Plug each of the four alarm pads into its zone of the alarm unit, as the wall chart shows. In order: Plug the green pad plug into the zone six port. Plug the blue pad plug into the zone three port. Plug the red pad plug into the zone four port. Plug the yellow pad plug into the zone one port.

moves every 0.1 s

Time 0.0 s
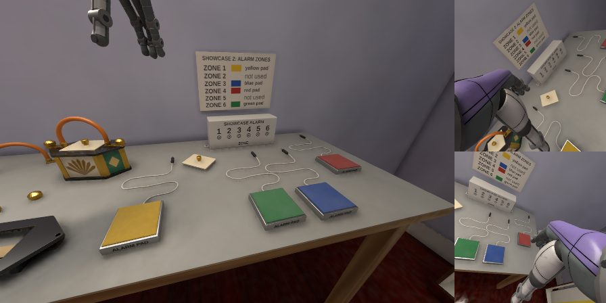C527 R577488287500600500519500598096t515488623i521606624m504606625r487607622e600478205 L470492322500600500481500402096t515512623i521394624m504394625r487393622e417498283 E511526

hold
B501499502
B505495506
B510489512
B516483518
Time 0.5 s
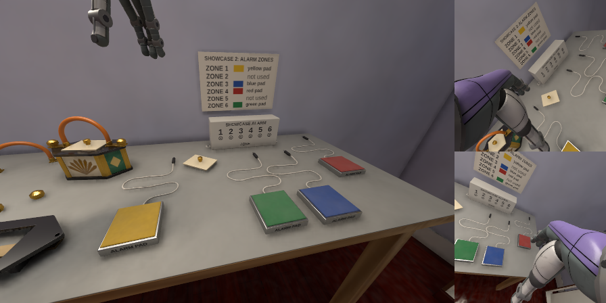C527 R577488287500600500519500598096t515488623i521606624m504606625r487607622e599478203 L470492322500600500481500402096t515512623i521394624m504394625r487393622e417498283 E511526

B521479523
B525475528
B528471532
B531469535
B533467538
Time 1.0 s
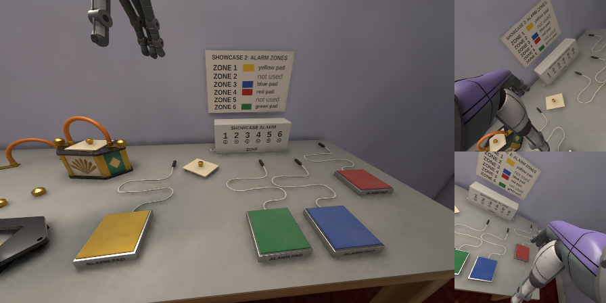C527 R577488287500600500519500598096t515488623i521606624m504606625r487607622e598478202 L470492322500600500481500402096t515512623i521394624m504394625r487393622e416498283 E511526

B534466539
B534466539
B534466539
B533467538
B532468536
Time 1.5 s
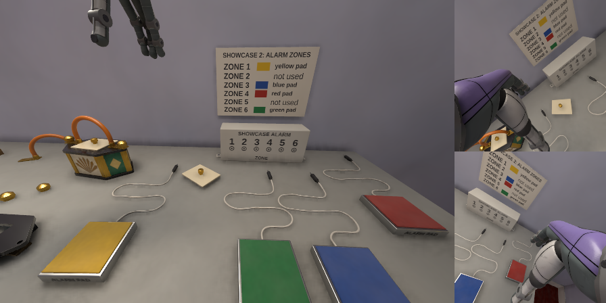C527 R577488287500600500519500598096t515488623i521606624m504606625r487607622e598478202 L470492322500600500481500402096t515512623i521394624m504394625r487393622e416498283 E511526

B529472532
B525475529
B521479525
B516483519
B511488513
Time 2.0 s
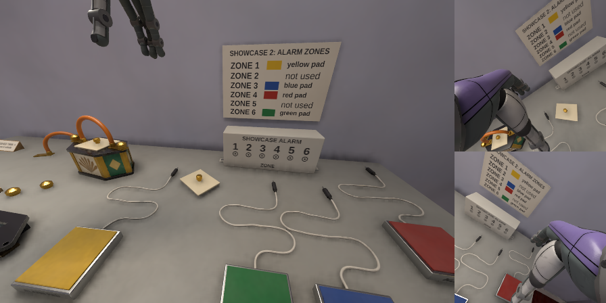C527 R577488287500600500519500598096t515488623i521606624m504606625r487607622e599478203 L470492322500600500481500402096t515512623i521394624m504394625r487393622e416498283 E511526

B506494507
hold
hold
hold
hold
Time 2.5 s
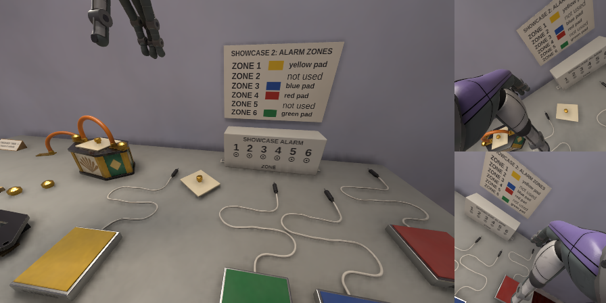C527 R577488287500600500519500598096t515488623i521606624m504606625r487607622e600478205 L470492322500600500481500402096t515512623i521394624m504394625r487393622e417498283 E511526

hold
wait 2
E494500
E474500
E452500
E442500
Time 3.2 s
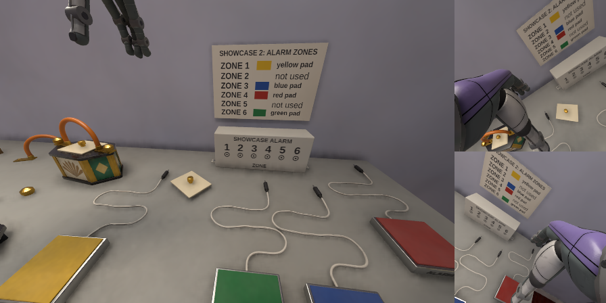C527 R571488293500600500511500599096t515488623i521606624m504606625r487607622e602478213 L462492318500600500489500401096t515512623i521394624m504394625r487393622e413498275 E506526

E455500
hold
hold
hold
hold
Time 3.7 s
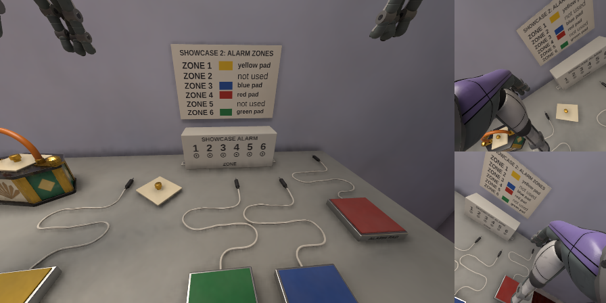C527 R560488302500600500495500600096t515488623i521606624m504606625r487607622e603478228 L448492311500600500505500400096t515512623i521394624m504394625r487393622e406498260 E497526

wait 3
Ri499500500m500496500
Ri497500500m500476497r500484501
Ri496500500m501450480r500456492
Ri496500500m502447456r502439465
Ri497500500m502468458r503455448
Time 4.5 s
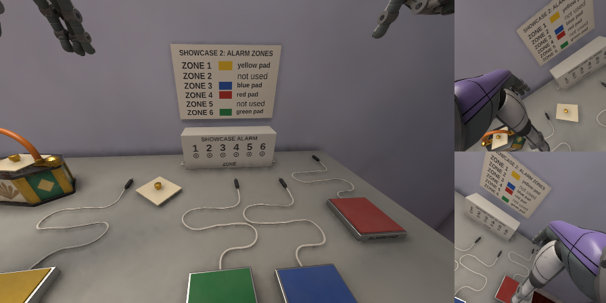C527 R560488302500600500495500600074t515488623i516605624m505548592r489548598e603478228 L448492311500600500505500400096t515512623i521394624m504394625r487393622e406498260 E497526

Rm501489476
hold
Rm500499495r500500494
Rr500501496
Li499500500m500504500
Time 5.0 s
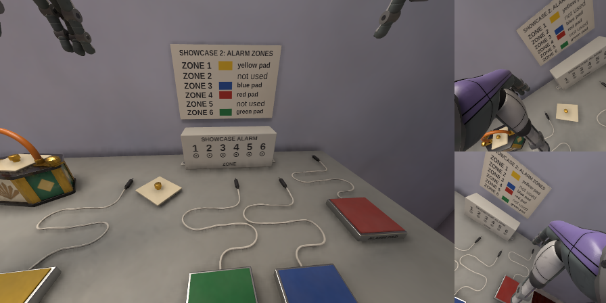C527 R560488302500600500495500600071t515488623i515604624m506543575r490540567e603478228 L448492311500600500505500400096t515512623i521394624m504394625r487393622e406498260 E497526

Li498500500m500524497r500516501
Li496500500m501550480r500543492
Li495500500m502553457r502561465
Lm502532458r503546448
Lm501511476r502519460
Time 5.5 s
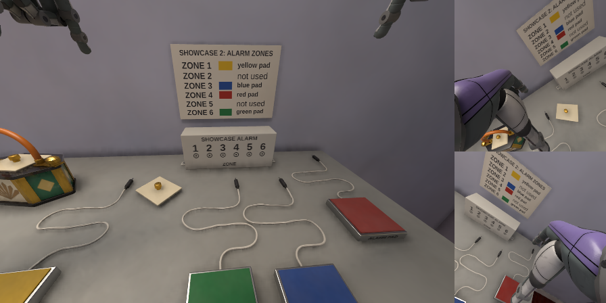C527 R560488302500600500495500600071t515488623i515604624m506543575r490540566e603478228 L448492311500600500505500400072t515512623i515396624m506455581r490460578e406498260 E497526

Lm500503492r501503482
Lm500501495r500500494
Lr500499496
R501500500 Lr500499497
R506500499500503501500
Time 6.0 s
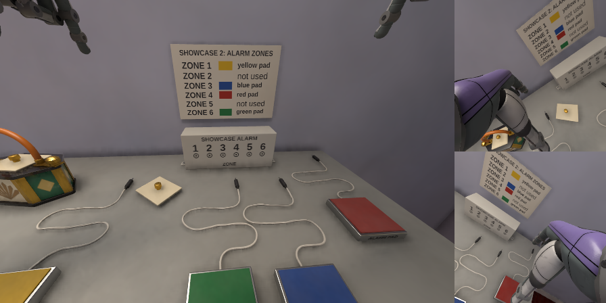C527 R561488302500600500496500600071t515488623i515604624m506543575r490540566e603478228 L448492311500600500505500400071t515512623i515396624m506457575r490460566e406498260 E497526

R513500498501506503500
R520501496501509505500
R527502495501511507500e512510487
R532504493501514508500e514513484
R538506492500517510500e517517483
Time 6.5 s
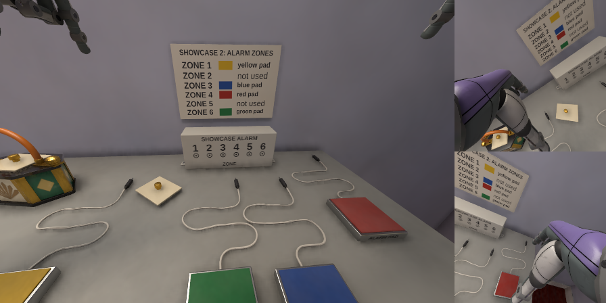C527 R574489300488599503517499599071t515488623i515604624m506543575r490540566e609483222 L448491310500600500505500400071t515512623i515396624m506457575r490460566e406498260 E497526

R541510491500518512500e519521483
R542515491500520515500e522526483
R542520491499521516500e523530484
R540525493498520517500e522534487
R535530496498519518500e521538492
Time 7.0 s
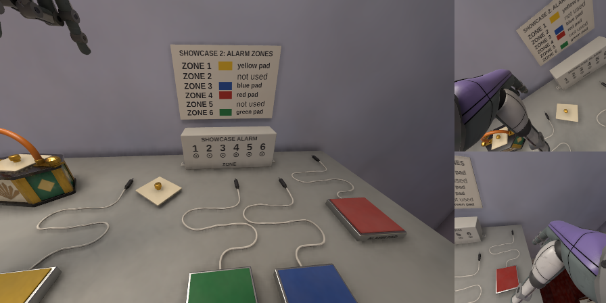C527 R596500296460591512551511585071t515488623i515604624m506543575r490540566e621498214 L448492311500600500505500400071t515512623i515396624m506457575r490460566e406498260 E497526

R530535499497519519500e520541497
R521538503495518519500
R512540508494516519500
R502540513493513518500e513541517
R491537517493511516500e509536522
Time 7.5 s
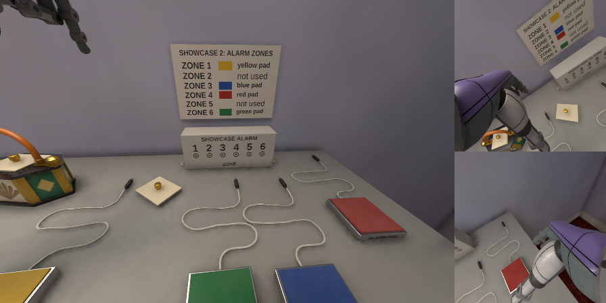C527 R601520300435573519564540565071t515488623i515604624m506543575r490540566e630522217 L448492311500600500505500400071t515512623i515396624m506457575r490460566e406498260 E497526

R481534521493510514500e506533530
R473529523493508511500e503528537
R465524523493506507500e498524541
R460518522494505505500e494516543 Le500499500
R456512520495504502500e492508543
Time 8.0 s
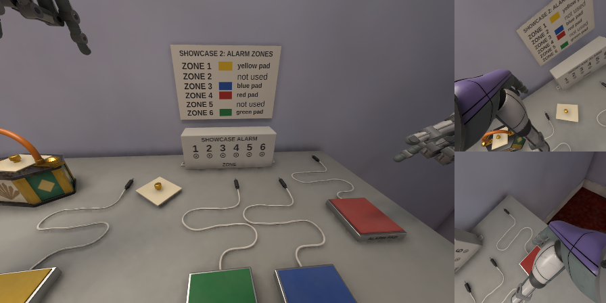C527 R583533312426564520564558551071t515488623i515604624m506543575r490540566e631536237 L448492311500600500505500400071t515512623i515396624m506457575r490460566e406499260 E497526

R454506518497504500500e489500543
R455503515498504498500e488493537
R457500511499504496500e485488536
R461497508501504494500e484484532
R464496506503504493500e484482527 Le499499498
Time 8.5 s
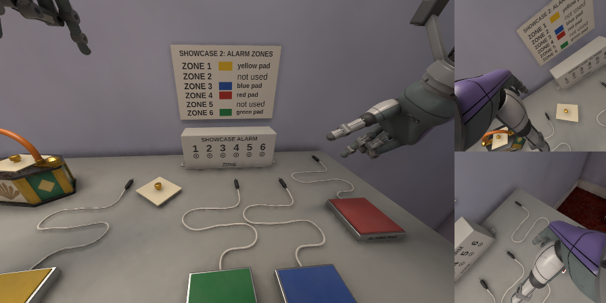C527 R560534319433570525572553545071t515488623i515604624m506543575r490540566e623532258 L448492311500600500505500400071t515512623i515396624m506457575r490460566e406499260 E497526

R468495504503504493500e484481523
R473495502503504494500e485480518
R477495501504504494500e486480514
R483496500504503495500e489485510
R486496500504503496500e490487508
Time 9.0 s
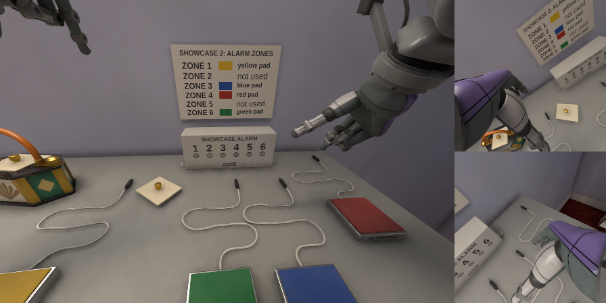C527 R548531320443575534580542543071t515488623i515604624m506543575r490540566e615522267 L448492311500600500505500400071t515512623i515396624m506457575r490460566e406498259 E497526

R490497500503502497500e492490506
R494498500502501498500e495493503
R497499500501501499500
hold
hold
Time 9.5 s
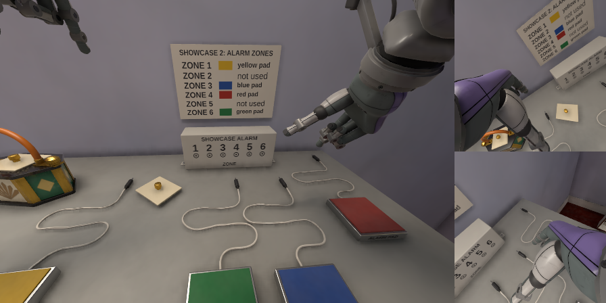C527 R546530321446576537582538542071t515488623i515604624m506543575r490540566e612518269 L448492310500600500505500400071t515512623i515396624m506457575r490460566e406498259 E497526

R489511505498503495500t500502501i500498501
R477523510495506491500t500507501i500493501
R468531515493507488500t500512501i500488501e461484530
R465534516493508486500t500513501i500487497e452478529
R465535516493509485500i500489491e447480528
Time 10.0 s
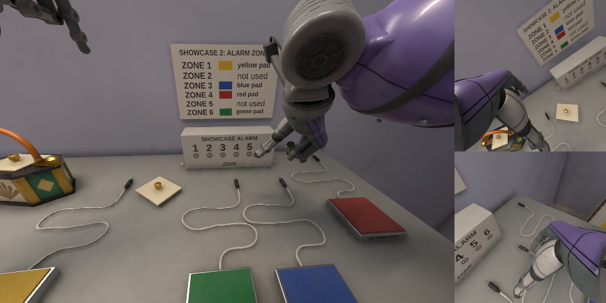C527 R532545327467588534593524528049t515502627i515588624m506543575r490540566e597512281 L448492311500600500505500400071t515512623i515396624m506457575r490460566e406498259 E497526

R465536516493509485500i500489484e442483525
R466535516493509486500t500501497i501490486e438488521
R467534516494509487500t500506493i501490492e436493517
R470529514495507489500t500511485i501490498e440495511
R477522510496505491500t500511484i501490499e452501507
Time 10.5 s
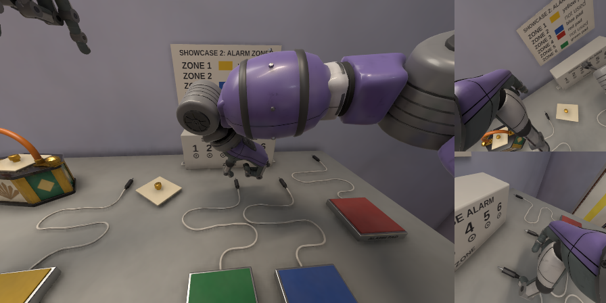C527 R516563335495597526599502511029t516513614i517570608m506543575r490540566e564507292 L448492311500600500505500400071t515512623i515396624m506457575r490460566e406498259 E497526

R487512505498503495500t501509489i501495500e473504504
R496505502t501509495i500496500e493502501
Rt501510499i500498500
Rt500502499i500497499r500500499
Rt501508497i502489495m500500497r500500497
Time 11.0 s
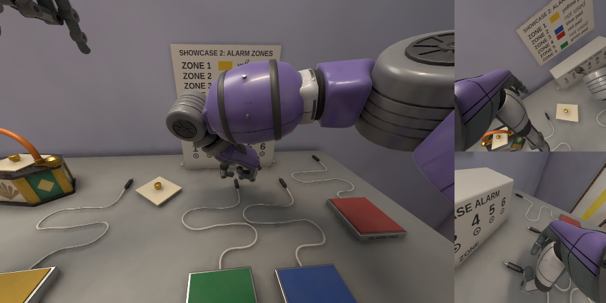C527 R514565336498597525600500509015t517524606i518564607m506543574r490541566e557507293 L448492311500600500505500400071t515512623i515396624m506457575r490460566e406498259 E497526

Rt501502500i500499500m500501500r500499500
Rt500502501i499503502m500500501r500500501
R499509505
R498520510499500500500t500501500
R498525511
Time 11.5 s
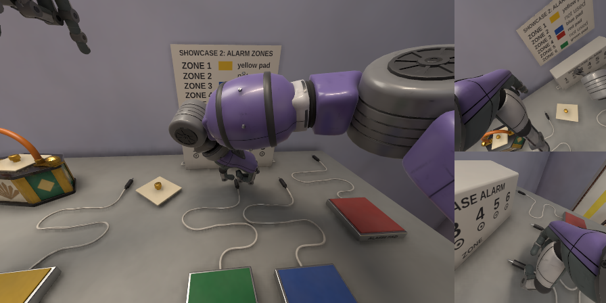C527 R514571339498597524600500509011t517528606i517565608m506543574r490540566e555510294 L448492311500600500505500400071t515512623i515396624m506457575r490460566e406498259 E497526

R498521508
R499517505
R500516502
R500510501
hold
Rt500504500i500496500
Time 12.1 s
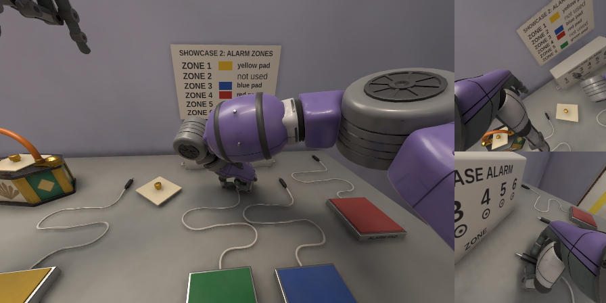C527 R513578341498597524600500509010t517529606i518565608m506543574r490540566e554515296 L448492311500600500505500400071t515512623i515396624m506457575r490460566e406498259 E497526

hold
Ri500495500
Rt500503501i501496501
R500503500i501496501
Rt500502501i501495501
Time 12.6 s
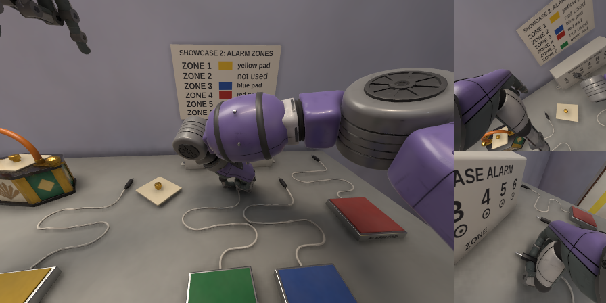C527 R513578341498597524600500509003t518533606i519559608m506543574r490540566e554515296 L448492311500600500505500400071t515512623i515396624m506457575r490460566e406498260 E497526

Rt500500501i500495500
Rt500501499i500498499
Rt500505497i500496497m500500497r500500497
Rt501509495i501493495
R500499499t501508496m500500497r500500497
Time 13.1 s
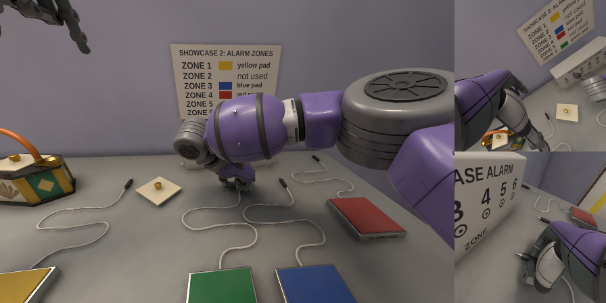C527 R514578341498597524600500509000t518535605i519557607m506543572r490541564e554515296 L448492311500600500505500400071t515512623i515396624m506457575r490460566e406498259 E497526

R501491500t501508497i502492497m500500497r500500497
R505483503500501500500t500507498i501493497m500500497r500500497
R514481507500502499500t500504499i500495498m500500497r500500497
R525482512500503498500t500503499i500497499m500500497r500501497
R534483516500503498500t501503499m500500497
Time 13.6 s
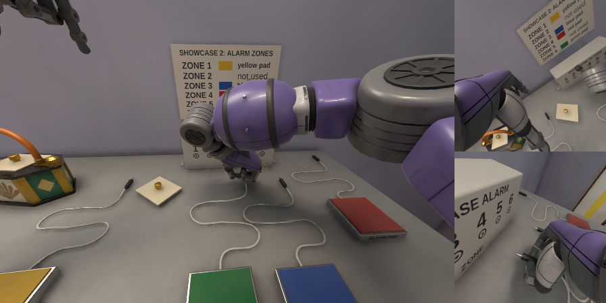C527 R519570344500597524600499507001t517535606i518557608m506543567r490541559e558512295 L448492310500600500505500400071t515512623i515396624m506457575r490460566e406498259 E497526

R538483518501503498500m500500497r500501498
R536485519501504498500m500501498r500501498
R530490518500503498500
R519499517500502498500
R509505514
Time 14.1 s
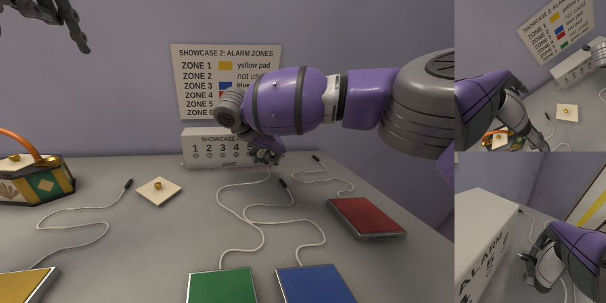C527 R537564353504597524600495501002t518534606i519557608m506544564r490542556e565510294 L448492311500600500505500400071t515512623i515396624m506457575r490460566e406498259 E497526

Rm500501499
R501501502
hold
hold
R499500504500498500500
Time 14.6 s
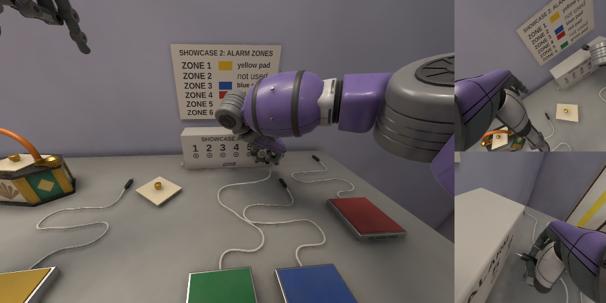C527 R537565355504597524600495502002t518534606i519557608m506545563r490542556e565511294 L448492311500600500505500400071t515512623i515396624m506457575r490460566e406498259 E497526

R499499509499496500500
R499499509
R499500508
hold
hold
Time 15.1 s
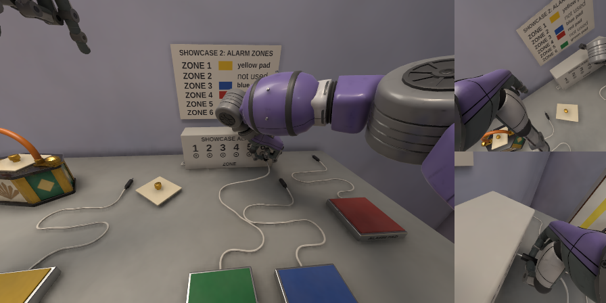C527 R537565359504597523600495505002t518534606i519557608m506545563r490542556e563512295 L448492311500600500505500400071t515512623i515396624m506457575r490460566e406498259 E497526

hold
R500500501t500506497i501493496m500499501r500500501
R500500502t501511495i502490494
R500500504t501511494i502489493r500501500
R500500505t502512494i502488494m500501499
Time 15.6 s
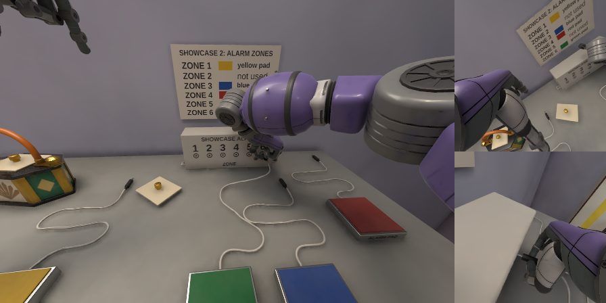C527 R537565360504597523600495505000t517535605i519556607m506544564r490543557e562512295 L448492311500600500505500400071t515512623i515396624m506457575r490460566e406498259 E497526

R499501506500502500500t503514493i503486492r500500499
R498501507500504500500t503516491i502484490
R497500508501505500500t503519489i501482487
R497501508501505500500t505521487i504480486
R498501509500503500500t506523485i505478483
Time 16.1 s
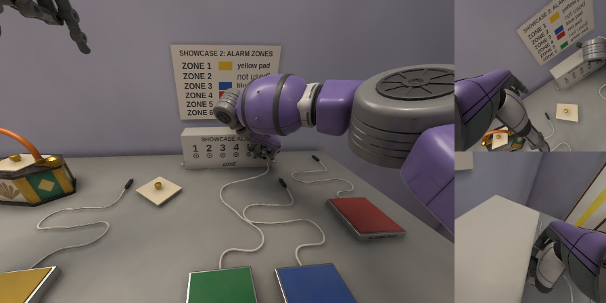C527 R536565363506597524600495497000t515536605i519556608m506545563r490543556e557514296 L448492311500600500505500400071t515512623i515396624m506457575r490460566e406498260 E497526

R499501509500502500500t506524484i505477482
hold
hold
hold
R500500504
R500500501
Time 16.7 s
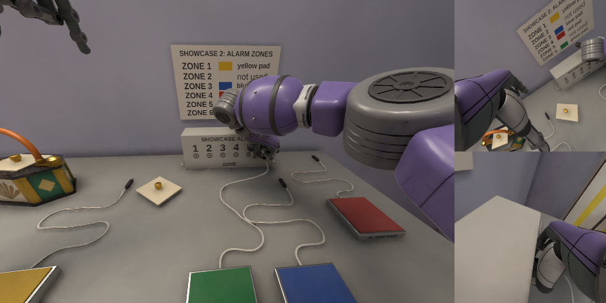C527 R536565363506597524600495496000t514537605i519556608m506545563r490543556e556515296 L448491310500600500505500400071t515512623i515396624m506457575r490460566e406498260 E497526

R500500500
R500500500t505518489i504481488
R500500500t501507497i501493497
Rt499500500i500500501
Rt499499500i500501500
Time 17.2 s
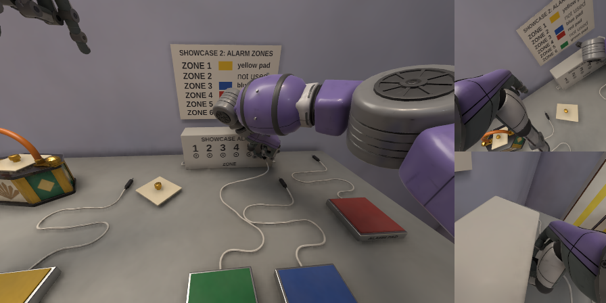C527 R536565363506597524600495496002t514535606i519558609m506545563r490543556e557514296 L448492311500600500505500400071t515512623i515396624m506457575r490460566e406498259 E497526

Rt500498499i500501499
Rt500498500i500502499
Rt500495501i499506499m500499502r500499501
Rt502494501i499506500m500499505r500499505
Rt503497500m500498507r500498506
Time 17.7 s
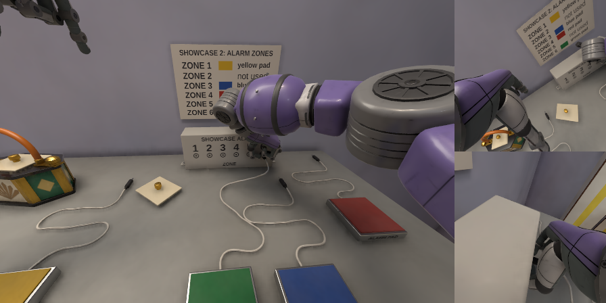C527 R536565362506597524600495496010t515529606i518564608m506544567r490542559e557515296 L448492311500600500505500400071t515512623i515396624m506457575r490460566e406498259 E497526

Rt503500500i500501500m500499507r500498506
R500499499t501500500i500501500m500500505r500499505
R500489494m500500503
R503480486500499500500m500500502
R511485474500496501500r500500501e531479489
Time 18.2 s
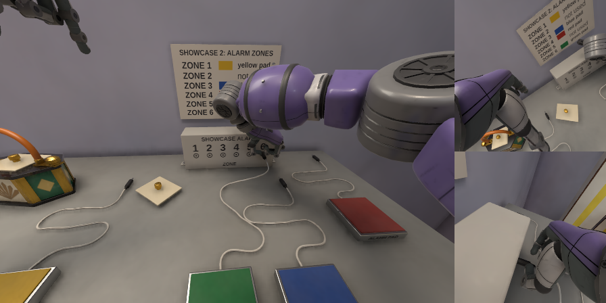C527 R537560358505597524600495497011t517529606i518566608m506543574r490540565e560511295 L448492311500600500505500400071t515512623i515396624m506457575r490460566e406498259 E497526

R519495463500494502500
R523504459499493503500
R522511462499493503500
R518514468499494502500
R512514477499496502500
